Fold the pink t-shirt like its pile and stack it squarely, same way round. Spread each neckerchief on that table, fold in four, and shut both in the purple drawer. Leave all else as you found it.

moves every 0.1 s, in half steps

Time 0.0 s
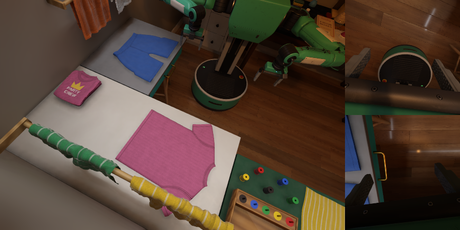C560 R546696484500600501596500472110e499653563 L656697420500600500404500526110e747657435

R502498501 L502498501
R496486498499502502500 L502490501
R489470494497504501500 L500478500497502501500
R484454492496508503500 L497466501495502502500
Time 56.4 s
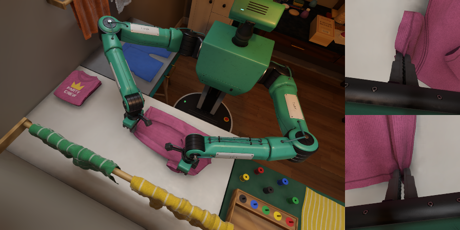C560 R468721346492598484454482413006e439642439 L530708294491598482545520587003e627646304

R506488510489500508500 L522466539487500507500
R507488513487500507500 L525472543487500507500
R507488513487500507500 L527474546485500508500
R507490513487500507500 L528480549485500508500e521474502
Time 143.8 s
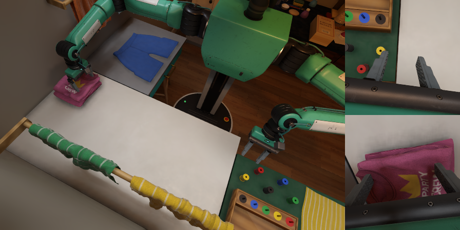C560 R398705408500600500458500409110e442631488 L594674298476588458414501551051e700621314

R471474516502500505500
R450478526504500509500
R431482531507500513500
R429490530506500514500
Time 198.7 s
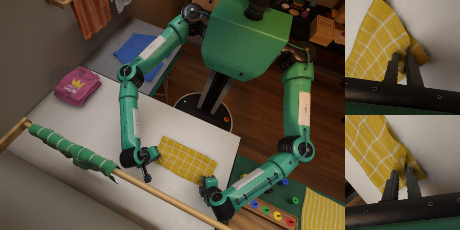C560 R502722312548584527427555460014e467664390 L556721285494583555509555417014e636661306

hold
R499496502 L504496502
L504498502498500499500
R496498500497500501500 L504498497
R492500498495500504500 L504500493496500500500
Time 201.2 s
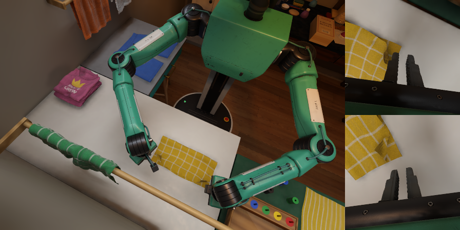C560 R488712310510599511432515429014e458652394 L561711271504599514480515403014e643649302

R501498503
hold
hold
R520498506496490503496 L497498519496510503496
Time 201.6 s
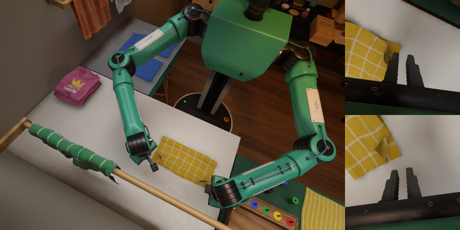C560 R489712310510599510432514428014e458652394 L561711272504599514479515403014e643649302

R538498509493478505500 L491498534491520504500
R545498513492474507497 L491498538489524503497
R543498514492474507500 L492498536491524504500e501494498
R541500513492472507500 L490498536493524505500
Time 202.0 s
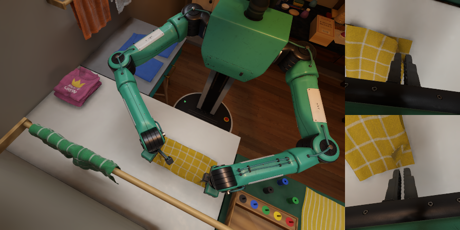C560 R497712312504600506445508417007e458652395 L559711279503600507464508407006e646648302

R540500510493472505500 L491498534493524505500
R536500510494472503500 L493500530494526503500
R531500510495472502500 L494500528494526503500
R529500509495470502500 L493500526496526503500
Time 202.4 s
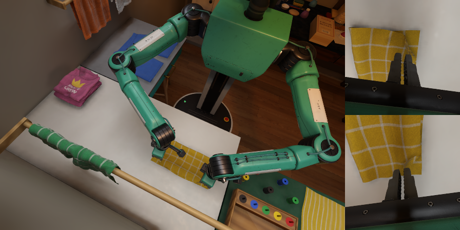C560 R505713314500600501466501406007e458652394 L556711286500600501444501417006e647648301

R527502510497470501500 L494502524499526502500
R523504508500470500500 L496504520499528502500
R519508508500468500500 L497508519500528500500
R519514508500466500500 L498514517500530500500
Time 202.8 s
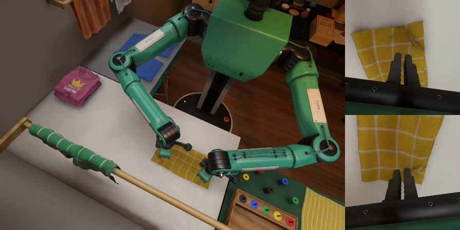C560 R510714316501600500490500401007e459653394 L555713290500600501428500431006e647649302

R519522508499466502500 L495518518500530500500
R518524505501466503500 L496522516498528499500e486506501
R513524505501468503500 L496522512499526497500e486502501
R508522502502470505500 L498520508499526497500
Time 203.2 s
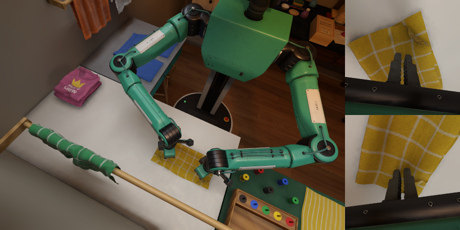C560 R513719317502600499515499401007e459655394 L555718292498600501414499449006e647650302

R500518500502474505500 L499516502499524497500
R490514497502478505500 L504512493499522497500
R483510493501480503500 L508510486499518497500
R480508491499486502500 L508508484498512499500
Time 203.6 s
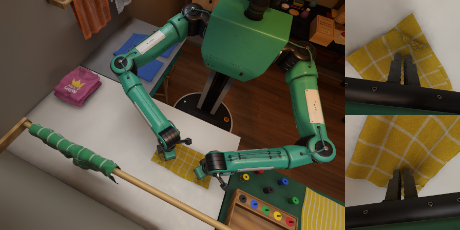C560 R511722316500600500530500405007e460655393 L555721291500600501408500461006e646651302

R479506493499494502500 L507506483500506500500
R477504492 L509504480500504500500
R475502491 L509502480
R473502490500500500500 L510502478
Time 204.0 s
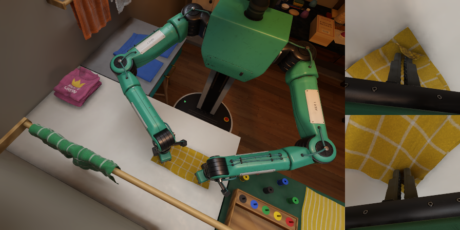C560 R505724313500600500533500405007e460655393 L557722286500600501406500465006e647652302

R472500489 L510500476
R472498489 L509500475
R472498489 L508498477
R473498488 L508498477
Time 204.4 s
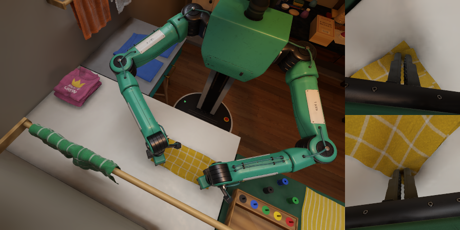C560 R499724311500600500533500405007e459654394 L559723281500600501406500465006e648652302

R473498488 L509498475
R475498491 L507498479
R480496496 L504496484
R486492501500496500500 L500492491500502500500
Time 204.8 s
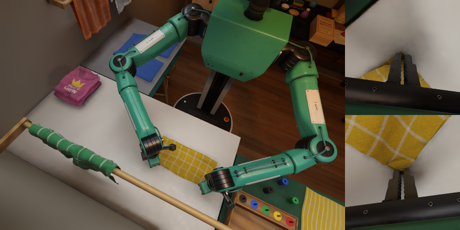C560 R493724308500600500533500406007e459654394 L560723276500600501406500465006e648652302

R491486504500494500500 L498488495500504500500
R492480507500490500500 L497480496498508499500e492486498
R494472508500488500500 L499472497498514499500e493480496
R496466507500484500500 L500466500500518500500
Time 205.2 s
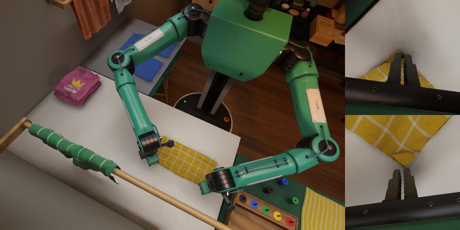C560 R491720310500600500540500409007e457652395 L559718275500600500404500473006e647649302

R499466506499482502500 L502466501500516500500
R502478505 L500478500500510500500
L502492501
R499498502
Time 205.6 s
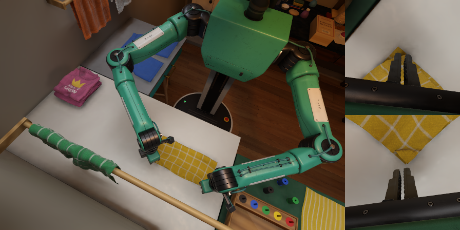C560 R491716310500600500546500411007e456650396 L559715274500600500402500479006e647647301

hold
R502498505500498500530 L498498504500502500530
R510496519496488503500 L483494511502508501500
R517494532493476505500 L464490521503516499500
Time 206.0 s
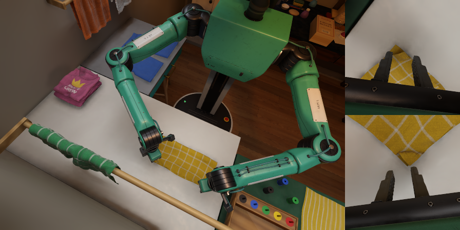C560 R492716312499600499550500413030e455650397 L558714275500600501402500481036e646647301

R520494540489470508500 L453490529503522499500
R524494544489468508500 L446490533503524499500
R526496545491466509500 L443492535504524500500e437498507
R527496544491468509500 L440494536504524500500e434496510
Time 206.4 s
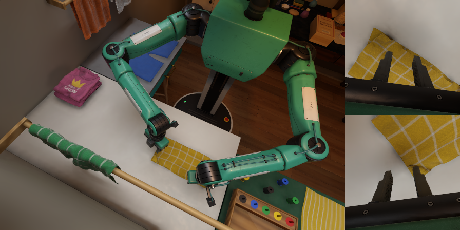C560 R497715322494599489571497430037e451648404 L545713282501600504400501501036e635647302

R527498539491470509500 L436496539504526500500
R524498536492472507500 L433496541504524500500
R523498528494476506500 L433496541505522498500
R522500523495482504500 L432498543505522498500
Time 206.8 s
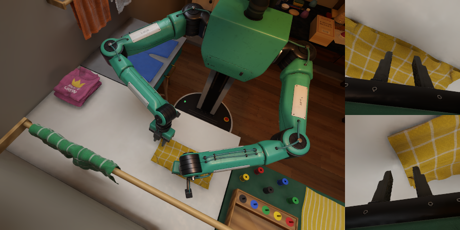C560 R502715328492598483583497444037e448648409 L531712290503600508401502517036e620647306

R522502518498484504500 L434502544504522500500
R520504518498486504500 L435506545504520500500e426506533
R520506513498488504500 L439508542504516500500e429502535
R519508510498490504500 L439510542504516502500
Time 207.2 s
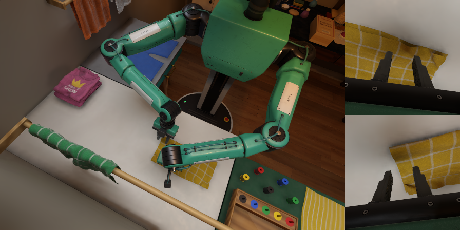C560 R506716332491597479589498454037e448648410 L515714300505599511406501533036e604648312

R520508506499492502500 L443510540504514502500
R519508503499494502500 L448512538504512500500
R516508500501496503500 L454512535503510499500
R514508499 L463510528502508501500
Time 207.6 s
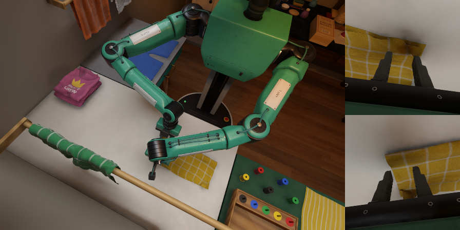C560 R509718332491597479591500458037e449650408 L504717307507599514409501541036e591650321

L480504516
hold
hold
hold
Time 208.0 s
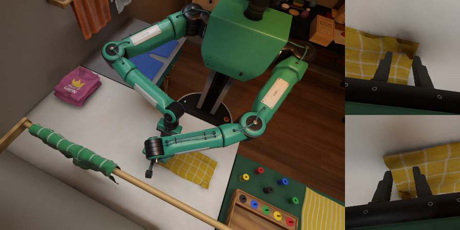C560 R510719332490597479591500458037e450650407 L501718309506599514409500542036e588651324

hold
hold
L504498500
R504498500
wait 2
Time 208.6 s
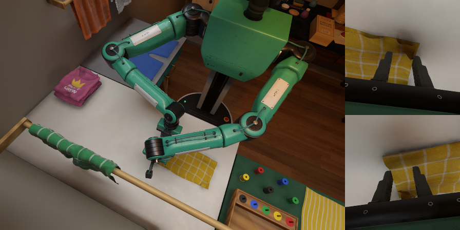C560 R510719332490597479591500458037e450650407 L502718309506599514409500542036e588651324

hold
R504504502499500502500 L509504500
R504508502 L516510500500502500500
R504510502 L517512498
R504510502 L510510498
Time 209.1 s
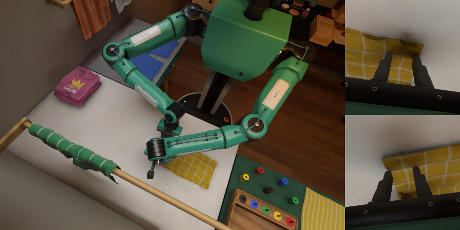C560 R511721332490597479591500458037e450651407 L504720308506599514410500543036e590652322

R504510502 L504512502
R502508501 L500512504
R502506501 L497508505
R502506501 L495504504
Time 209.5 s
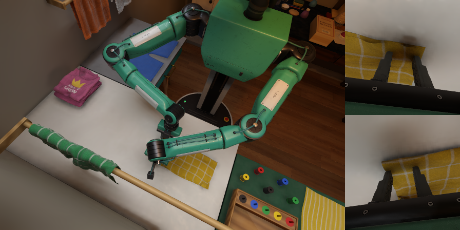C560 R511723332490597479591500458037e450652407 L503722309507599514410500543036e589654323

R502506501 L495502504
R502504501 L495500504
hold
R502500501
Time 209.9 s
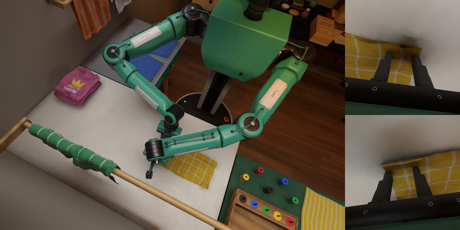C560 R511724332490597479591500458037e450653407 L502723309507599514410500543036e587654325

hold
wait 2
R502500501 L504500502
R502502501 L503504504
R501502498 L503504504
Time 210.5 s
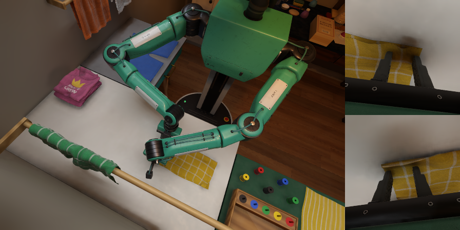C560 R510725332490597479591500458037e450653407 L502724309507599514410500543036e587654325

R501502498 L504504502
R502502501
hold
hold
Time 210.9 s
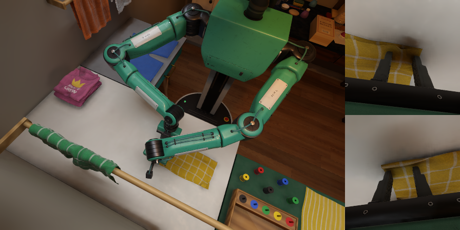C560 R510725332490597479591500458037e451653407 L502724310506599514410500543036e587654325

R502502501500500500496 L504504502500500500496
R505502498 L506504501
R508502498500500500496 L510504498
L508504498500500500496
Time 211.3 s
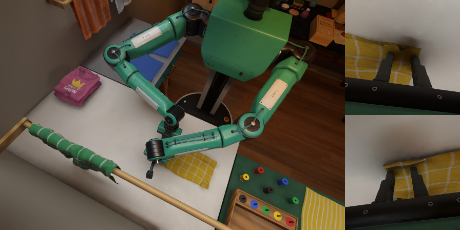C560 R511725331490597479591501458029e451653406 L502724309506599513410500543029e588654325

R504502500500500500497
L504504502500500500497
hold
hold
hold
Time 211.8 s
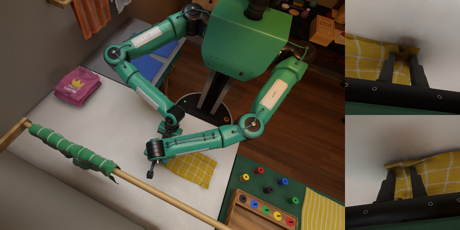C560 R511725331489597479591501458026e451653406 L502724309506599513410500543026e588654324

R503504499500500500496 L506504501500500500496
R505504498 L510504498
R507504499500500500496 L510504498500500500496
hold
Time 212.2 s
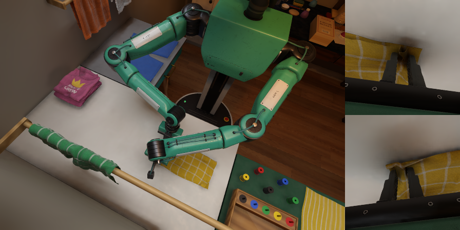C560 R512725331489597479591501458019e451653405 L503724309506599513410500543018e589654324

hold
hold
R504504500498500499496 L505504498501500498496
R507504499 L508504498
R507504499500500500496 L508504498500500500496
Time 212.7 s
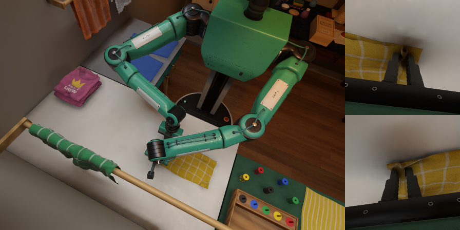C560 R512725331489597478591500458015e452654405 L503724309507599513410500543015e589654324

hold
hold
hold
R502504501501500498497 L504504500500498500497
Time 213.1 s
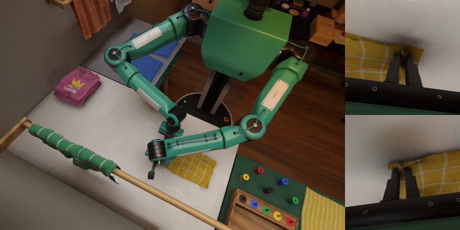C560 R513725331489597478591501458011e452654405 L504724309506599513410500543011e590655323

R504504500 L507504499500498500506
R507504499500500500500 L508504498500500500497
L507504499
R504504500500500500497
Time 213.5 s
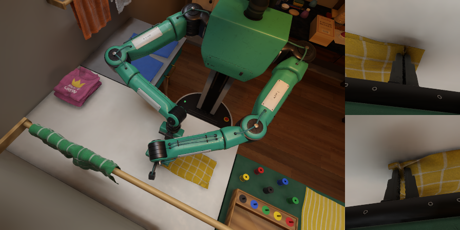C560 R513725330489597478591501458009e452654404 L504724308506599513410500543002e590655323

R504504502500500500506
R504504502500500500506
hold
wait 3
L504492500
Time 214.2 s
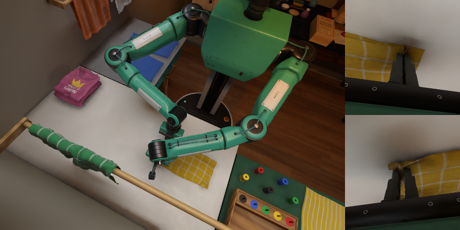C560 R513725330489597478591501458009e452654404 L504724308506599513410500543002e590655323

L504484500501498498500
hold
hold
hold
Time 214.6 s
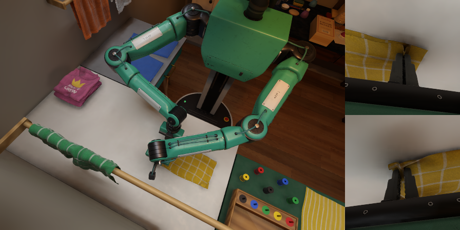C560 R513725330489597478591501458009e452654404 L505722308507599514409500542002e591654322

L499488502500502500536
L494480503
L490484506
L489492508
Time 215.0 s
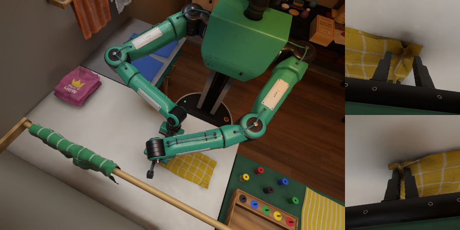C560 R513725330489597478591501458009e452654404 L503720309507599514410500543038e589653323

L493496505
L496498503
hold
hold
hold
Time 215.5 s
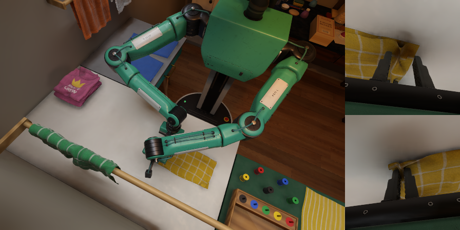C560 R513725330489597478591501458009e452654404 L501720310507599514410500543038e587652325

L504508502
L504516502499498502500
L504518502
L504516500
